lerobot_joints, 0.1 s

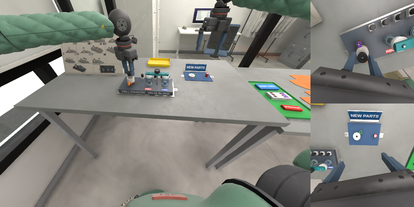R joints 132 62 -113 108 -68 98 -137, 681 -395 1064, 0 0 -100, 0 -100 0, 110. L joints 107 34 -92 111 -75 92 -151, 678 32 963, 0 0 -100, -74 -67 0, 37. Torso joints 464. Camera 143 -17 1228, 71 -12 -69, -17 -99 0
{"right_j1.pos": 132.0, "right_j2.pos": 62.3, "right_j3.pos": -112.9, "right_j4.pos": 108.0, "right_j5.pos": -68.1, "right_j6.pos": 98.2, "right_j7.pos": -136.6, "right_grip.pos": 100, "left_j1.pos": 107.0, "left_j2.pos": 33.8, "left_j3.pos": -92.1, "left_j4.pos": 110.7, "left_j5.pos": -74.6, "left_j6.pos": 91.6, "left_j7.pos": -150.8, "left_grip.pos": 34, "t1.pos": 464.4}

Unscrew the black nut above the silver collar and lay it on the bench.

{"right_j1.pos": 132.0, "right_j2.pos": 62.3, "right_j3.pos": -112.9, "right_j4.pos": 108.0, "right_j5.pos": -68.1, "right_j6.pos": 98.2, "right_j7.pos": -136.6, "right_grip.pos": 100, "left_j1.pos": 107.0, "left_j2.pos": 33.7, "left_j3.pos": -92.1, "left_j4.pos": 110.8, "left_j5.pos": -74.6, "left_j6.pos": 91.6, "left_j7.pos": -150.7, "left_grip.pos": 18, "t1.pos": 464.4}
